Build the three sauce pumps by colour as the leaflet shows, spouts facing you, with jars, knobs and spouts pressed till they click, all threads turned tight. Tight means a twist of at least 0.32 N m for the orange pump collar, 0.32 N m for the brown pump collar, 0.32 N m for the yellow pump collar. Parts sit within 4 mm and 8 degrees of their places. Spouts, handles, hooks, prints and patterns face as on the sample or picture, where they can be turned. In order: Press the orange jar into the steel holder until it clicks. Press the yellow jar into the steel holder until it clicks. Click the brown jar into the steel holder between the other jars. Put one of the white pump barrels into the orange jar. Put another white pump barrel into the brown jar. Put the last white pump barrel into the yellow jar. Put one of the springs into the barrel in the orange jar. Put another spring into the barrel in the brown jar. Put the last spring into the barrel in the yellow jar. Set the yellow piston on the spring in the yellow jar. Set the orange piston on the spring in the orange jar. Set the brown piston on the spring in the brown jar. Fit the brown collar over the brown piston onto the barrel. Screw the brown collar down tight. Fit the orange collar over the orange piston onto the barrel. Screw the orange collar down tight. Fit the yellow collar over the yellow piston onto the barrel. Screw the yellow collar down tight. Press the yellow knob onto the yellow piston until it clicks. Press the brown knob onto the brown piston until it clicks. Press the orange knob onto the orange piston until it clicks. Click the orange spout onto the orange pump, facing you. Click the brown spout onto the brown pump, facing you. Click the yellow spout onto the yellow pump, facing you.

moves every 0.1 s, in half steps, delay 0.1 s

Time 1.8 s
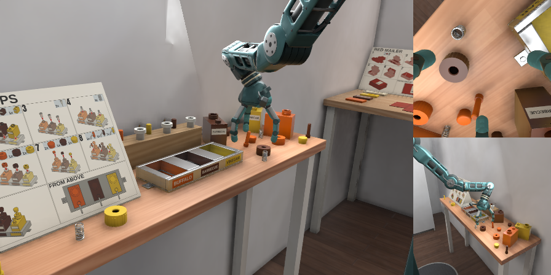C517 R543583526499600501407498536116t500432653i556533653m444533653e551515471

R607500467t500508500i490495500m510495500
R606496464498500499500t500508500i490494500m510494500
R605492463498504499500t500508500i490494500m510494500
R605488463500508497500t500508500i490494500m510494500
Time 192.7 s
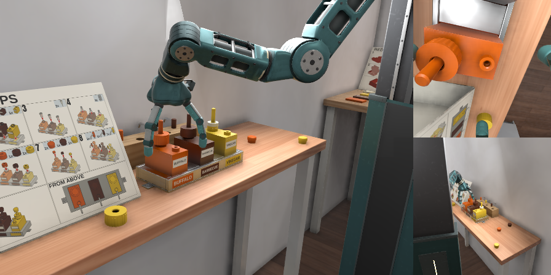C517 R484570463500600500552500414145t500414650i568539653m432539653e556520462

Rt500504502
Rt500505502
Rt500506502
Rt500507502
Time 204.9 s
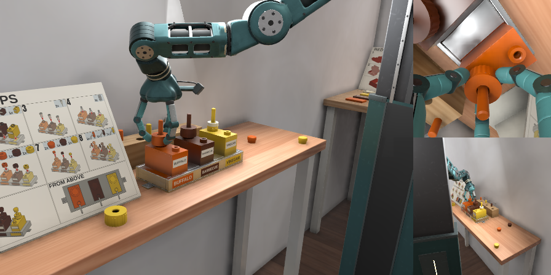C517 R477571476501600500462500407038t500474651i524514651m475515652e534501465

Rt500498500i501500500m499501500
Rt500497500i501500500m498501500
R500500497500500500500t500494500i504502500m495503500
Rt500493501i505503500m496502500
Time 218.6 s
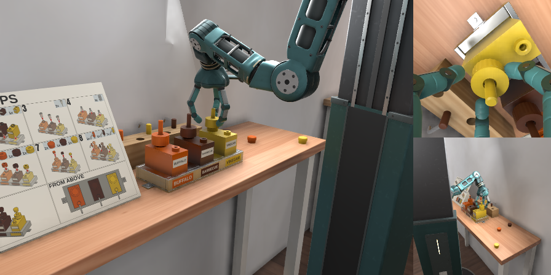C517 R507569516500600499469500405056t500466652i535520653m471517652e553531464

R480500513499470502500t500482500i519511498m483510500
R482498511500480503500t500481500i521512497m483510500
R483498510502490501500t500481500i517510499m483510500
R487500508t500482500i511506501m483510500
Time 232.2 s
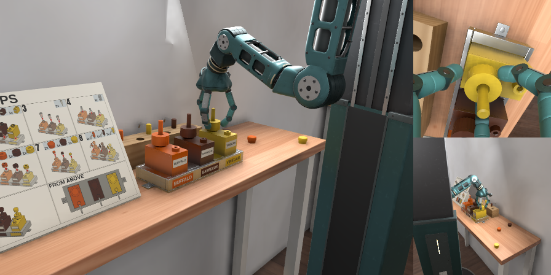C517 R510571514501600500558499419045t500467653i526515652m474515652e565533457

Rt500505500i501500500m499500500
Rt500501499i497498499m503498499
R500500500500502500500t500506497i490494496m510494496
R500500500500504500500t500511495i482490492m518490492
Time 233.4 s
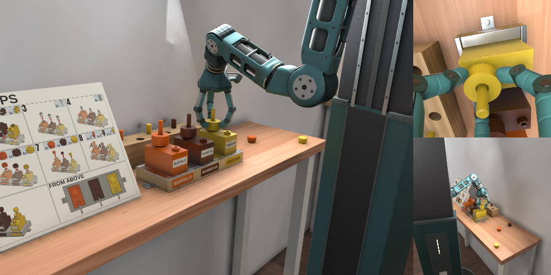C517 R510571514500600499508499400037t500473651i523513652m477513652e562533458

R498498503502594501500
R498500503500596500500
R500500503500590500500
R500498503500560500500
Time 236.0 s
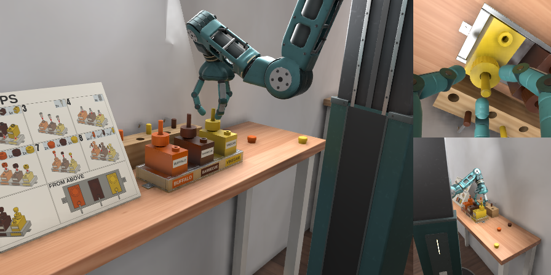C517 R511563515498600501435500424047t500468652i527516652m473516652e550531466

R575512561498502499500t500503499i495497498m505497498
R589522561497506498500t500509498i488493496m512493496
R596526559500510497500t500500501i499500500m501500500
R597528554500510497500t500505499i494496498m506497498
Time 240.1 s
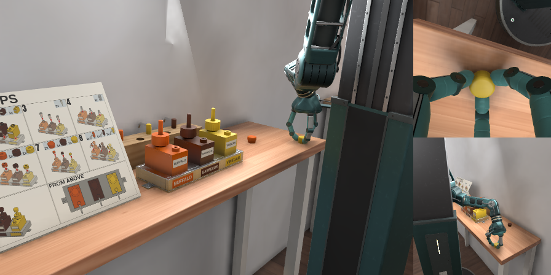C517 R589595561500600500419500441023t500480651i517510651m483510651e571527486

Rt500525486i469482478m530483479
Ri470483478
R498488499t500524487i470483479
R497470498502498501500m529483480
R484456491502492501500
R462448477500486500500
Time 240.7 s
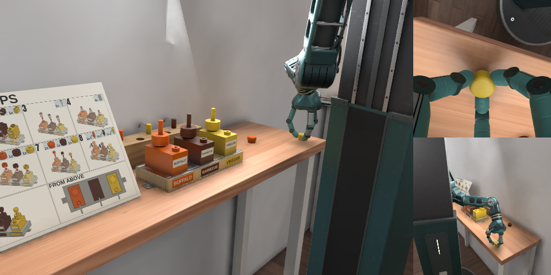C517 R589591561499600500420500440023t500480651i517510651m483510651e571527485

R438446466498480499500
R419448455498478499500
R410450450500478500500
R407452448499478502500
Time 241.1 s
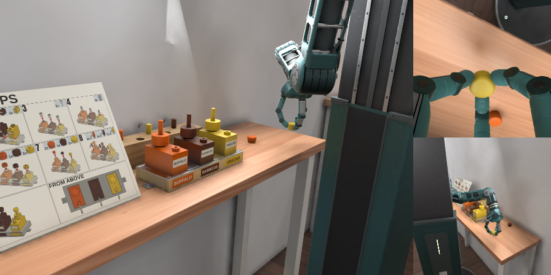C517 R576580554500600500429500429023t500480651i517510651m483510651e567530477

R408454446499476502500
R408456446499476502500
R407456448499476502500t500523487i471483480m528484481
R407454448499476502500
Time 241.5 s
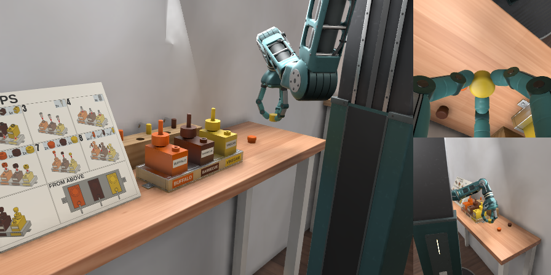C517 R557571543500600501442501419023t500480651i517510651m483510651e565532468

R408456446497476500500
R406454445497476500500
R405454447499476502500
R407454448499476502500
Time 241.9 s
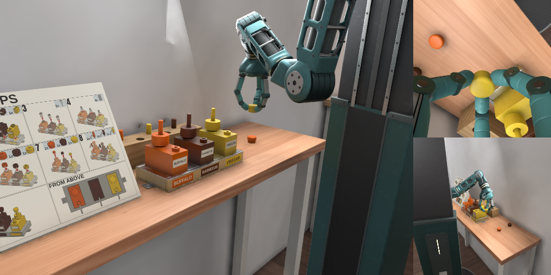C517 R538561531500600500456500410023t500480651i517510651m483510651e562532465

R408456446499476502500
R406458445499476502500
R413466450499476502500
R425480457499476502500
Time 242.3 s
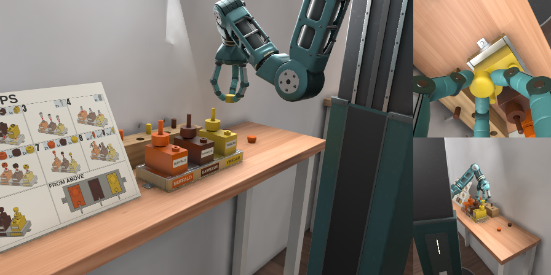C517 R519552520500600500472500404023t500480651i517510651m483510651e556532465

R447500468499480502500
R470520483498488499500
R489524494
R498514499499498502500
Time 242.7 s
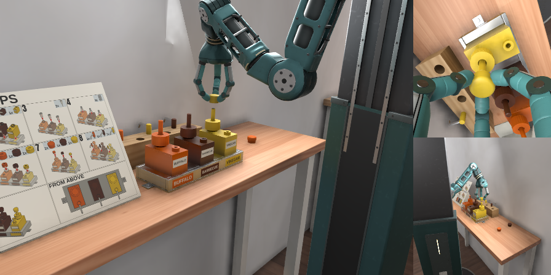C517 R510553514501600500484500401023t500480651i517510651m483510651e552531465

hold
hold
R502502501
R502506501501500498500
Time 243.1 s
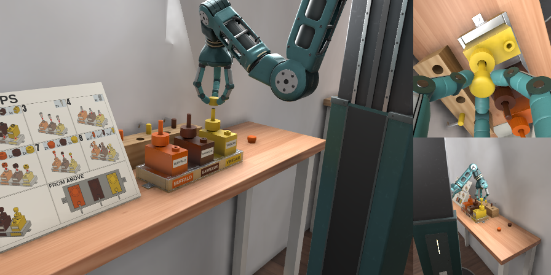C517 R510554514499600500485500401023t500480651i517510651m483510651e553531464

R502512501
R500516500
R500516500
R500514500
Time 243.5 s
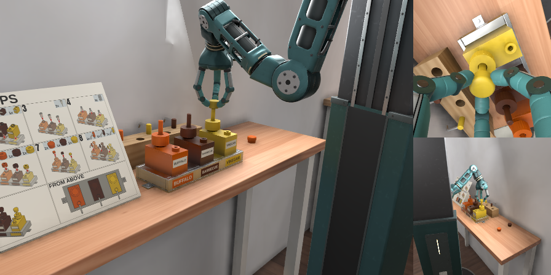C517 R510557514500600500485500401023t500480651i517510651m483510651e554532464

R500508500
hold
hold
R500508500
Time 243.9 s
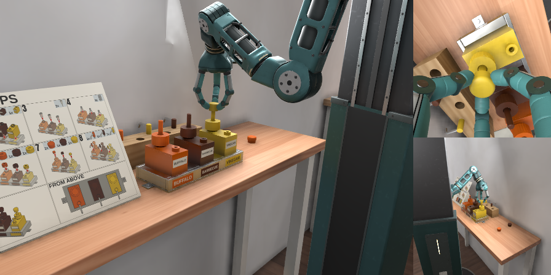C517 R510558514500600500485500401023t500480651i517510651m483510651e555532463

R501516498
R501520498
R501524498
R501528498t500524487i470483479m530483480
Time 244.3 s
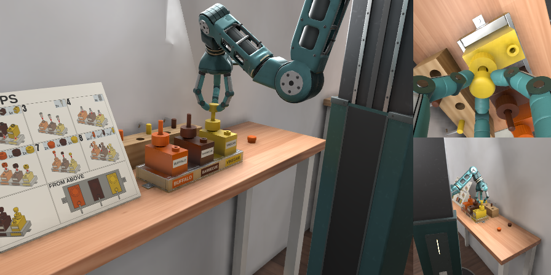C517 R510559514499600501485501401023t500480651i517510651m483510651e555532463

R501530498t500525486i469482478m531482478
R501530498t500527485i468481477m532481477
Rt500527484i467481476m533481476
R501528498i467481475m533481475
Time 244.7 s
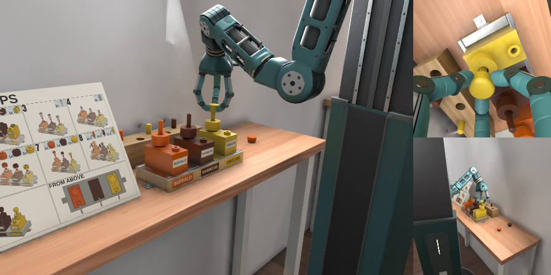C517 R510560514499600501485501401023t500480651i517510650m483510650e556532462

Rt500528484
R501526498t500522489i474485483m526485483
R501512498t500508497i490494496m510494496
R501500498t500499500i500500501m500500501
R500500500t500499500i501500500m499500500
Rt500498500i501501500m499501500
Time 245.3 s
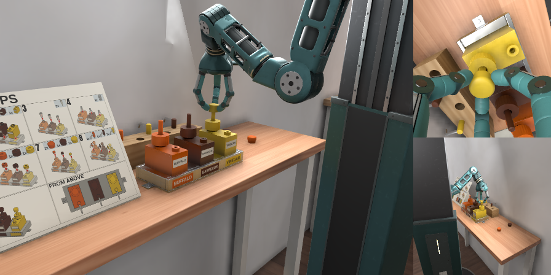C517 R510559514500600500485500401026t500478652i519511651m482511651e555532463

R501502498t500498500m499501500
Rt500495500i504502500m496502500
Rt500493501i506503501m494503501
Rt500495501m494503501
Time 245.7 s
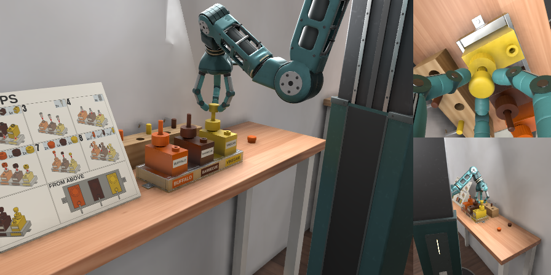C517 R510559514500600500485500401032t500475652i521512651m479512651e555532463

R500488500
R500470500
R501458506
R502458517
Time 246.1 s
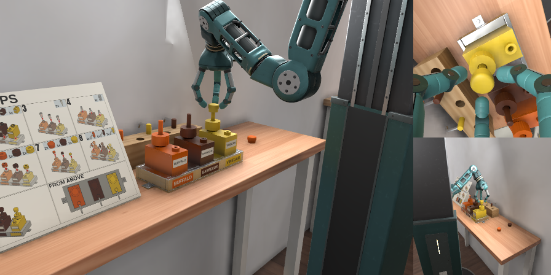C517 R510556514500600500485500401042t500471653i525514652m475515652e554532463

R507474538
R512498561500498500500
R516524579
R519542592500498500500
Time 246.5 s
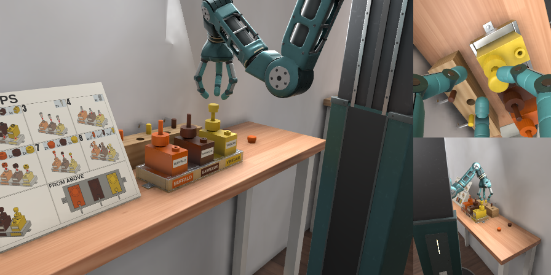C517 R512552523500600500486500401042t500471653i525514652m474515652e551530468

R521552596500498500500
R524558595503496500500
R524560595
R525562594503496500500
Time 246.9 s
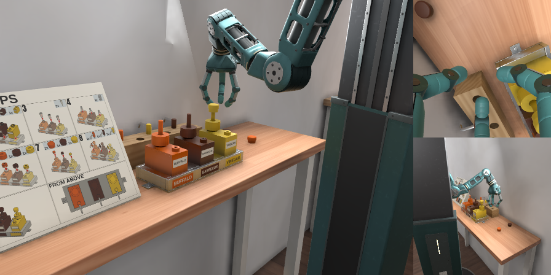C517 R516563543501600500487500401042t500471653i525514652m474515652e551529475

R525560594502496501500
R525562594502496501500
R525564591502494501500
R522566584502492501500
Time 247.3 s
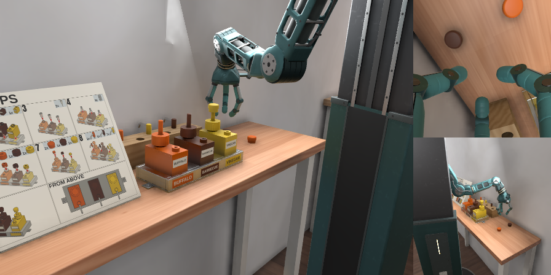C517 R521575562500600499490499400042t500471653i525514652m474515652e550525485

R518560566
R511550543503494500500
R504534521
hold
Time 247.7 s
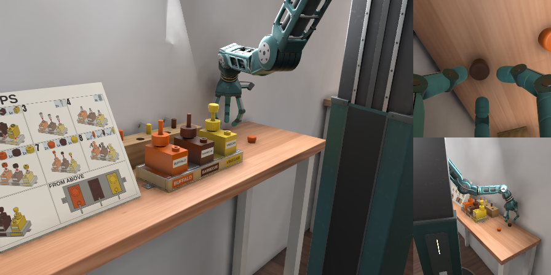C517 R524587574501600499495499400042t500471653i525514652m474515652e549520496

R499502502502500501500
hold
R500500500
R500506500
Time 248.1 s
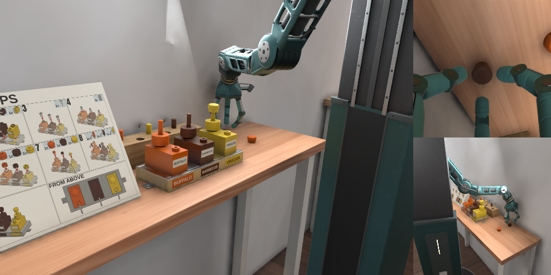C517 R524588574500600500495500400042t500471653i525514652m474515652e549519497

R500516500
R500524500
R500526500
R500524500
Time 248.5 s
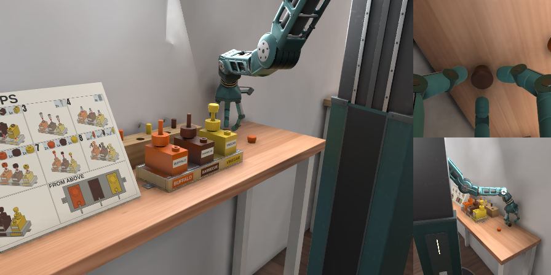C517 R524591574500600500495500400042t500471653i525514652m474515652e549519498

R500520500
R500512500
hold
hold
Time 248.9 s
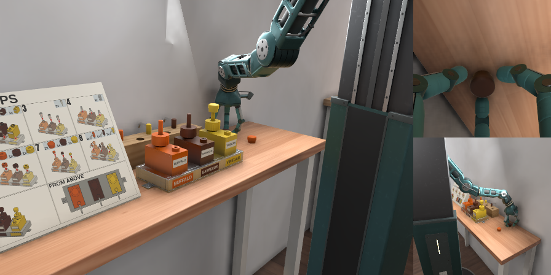C517 R524595575500600500495500400042t500471653i525514652m474515652e548518499

Rt500501500
Rt500506500i496497500m505497500
Rt500510500i491495500m509495500
Rt500509497i490494496m511494496
Rt500502500i499500500m501500500
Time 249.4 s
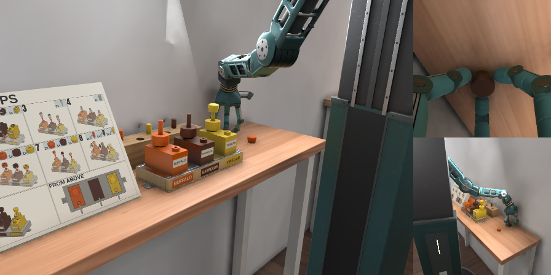C517 R524595575500600500495500400030t500478653i520512652m480512652e548518499

Rt500503499i496498499m504498499
Rt500515494i483490492m517490492
Rt500526486i469482479m531482479
Rt500530482i464479472m536479472
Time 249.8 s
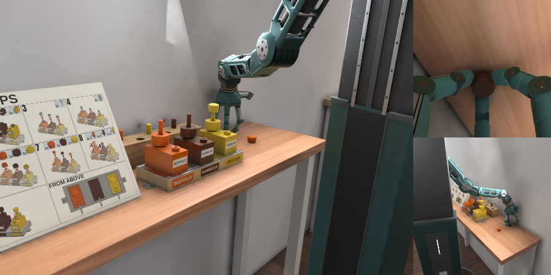C517 R524595574500600500495500400024t500481652i518510651m482510651e548518499

Rt500527484i467481475m533481475
Rt500525485i468482477m531482477
Rt500524486i469482478m530483478
Rt500524487i470483479m530483479
Rt500523487
R500490497502500501500m529483480
R499472494
R492454481502500501500t500523488i471483480
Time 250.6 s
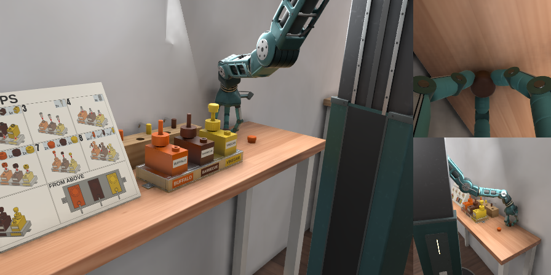C517 R524594574500600500495500400023t500481651i518510651m483510651e549518498

R482442464502498501500
R469438442500498500500
R459438427498496499500t500522488m528484481
R454440418498496499500
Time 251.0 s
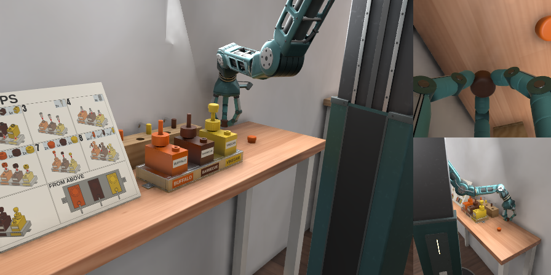C517 R521583568499600502496502400023t500481651i518510651m483510651e550523490

R452444417498494499500i472484481
R452444417498494499500
R452444417498494499500
R452446417497492500500
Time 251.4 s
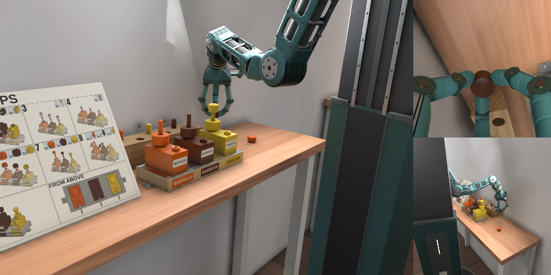C517 R511571551500600502499502400023t500481651i518510651m483510651e549527480

R452446414497492500500
R453446413498492499500
R454450411498492499500
R459456407498492499500
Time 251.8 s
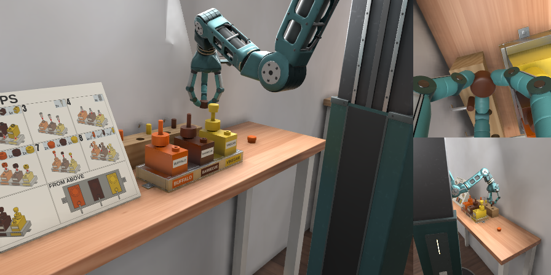C517 R502560533500600501505501400023t500481651i518510651m483510651e547528473

R468462402497492500500
R475470396497492500500m527485482
R482478394496492499500
R486486402498492499500
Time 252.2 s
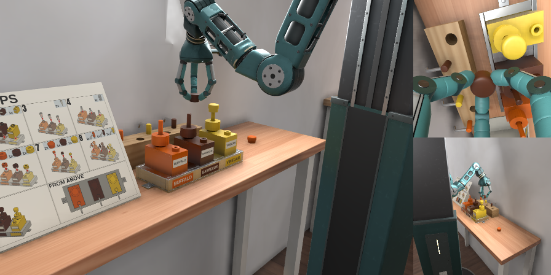C517 R495552513499600501511501401023t500481651i518510651m483510651e546529467

R491498416498492499500
R493512442
R497524470500496500500
R499524492
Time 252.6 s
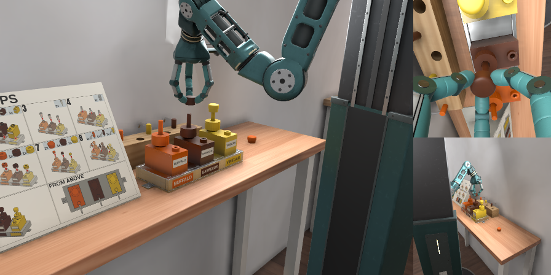C517 R493551496500600500515500401023t500481651i518510651m483510651e548531461

R501514498
R500504500
hold
hold
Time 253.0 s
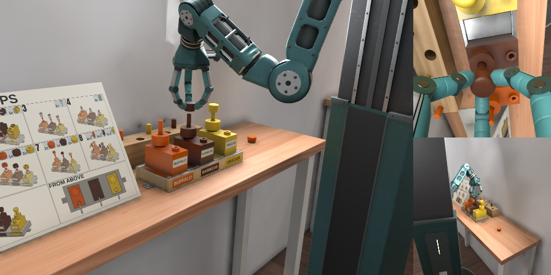C517 R493554495500600501516501401023t500481651i518510651m483510651e550531460

R499502502
R498504503497500500500
R498510503
R497516500
R501518498
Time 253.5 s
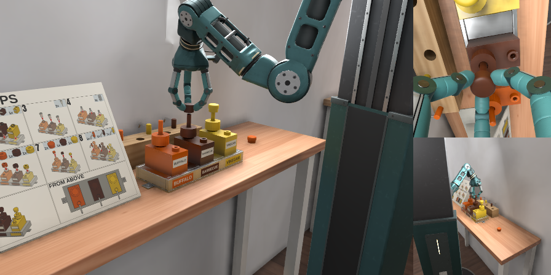C517 R493556495500600499516499401023t500481651i518510651m483510651e550531460

R501514498
R500508500
R500504500
hold
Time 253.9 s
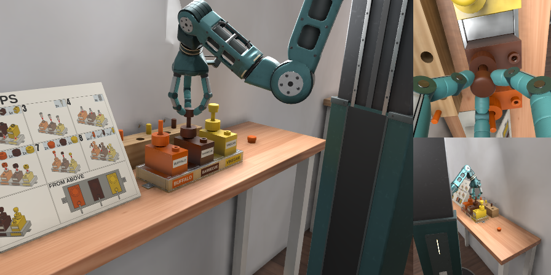C517 R493558495500600499516499401023t500481651i518510651m483510651e551532459

Rt500521489m528485482
hold
R500504500m528485482
R500512500m528485482
R500518500m528485482
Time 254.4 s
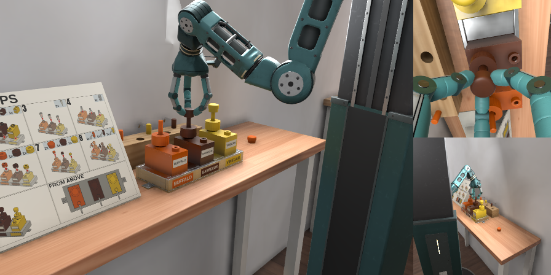C517 R493559495500600499516499401023t500481651i518510651m483510651e551532459

R500524500m528485482
R501528498m528485481
R501532498t500523488m528484481
R500532497t500523487i471483481m529483481
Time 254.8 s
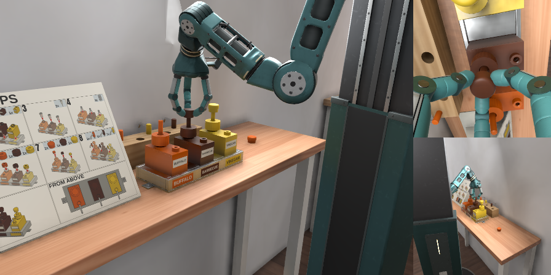C517 R493559495498600500516500401023t500481651i518510651m483510651e552531459

Rt500524486i470483480m530483479
Rt500526485i468482478m531482478
Rt500527484i467481477m532481476
hold
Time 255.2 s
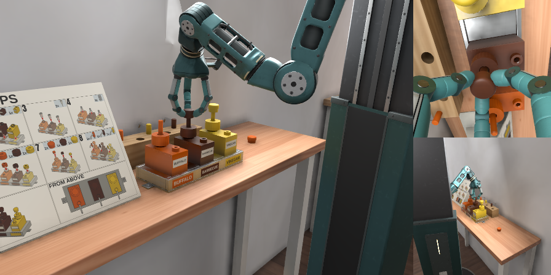C517 R493560495498600500516501401023t500482651i518510650m483510651e552532459

R501520498t500513494i483490491m517490491
R501506498t500499500i499500500m500500501
R500500497t500499500i501500500m499500500
Rt500499500i501501500m499501500
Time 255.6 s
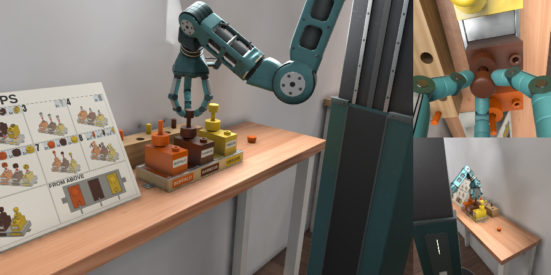C517 R493559495499600500516500401026t500480651i519511651m482511651e552532459

R500502500t500499500i501501500m499501500
Rt500497500i502501500m498501500
Rt500493501i505503501m495503501
Rt500492501i506504501m494503501
